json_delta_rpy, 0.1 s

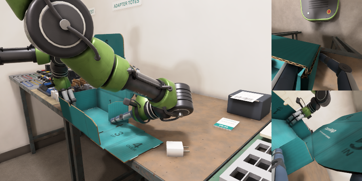R 505 -111 102, 16 98 15, 40 -20 90, 126, tips 0 -97 133, 12 103 128, -12 102 129. L 411 109 23, 5 -21 -98, 9 97 -21, 4, tips 0 12 142, 12 -8 144, -12 -10 144. Base. Camera 49 -602 299, 71 66 -26, 67 -74 -3

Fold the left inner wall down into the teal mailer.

{"left": {"grip": 0.00}}
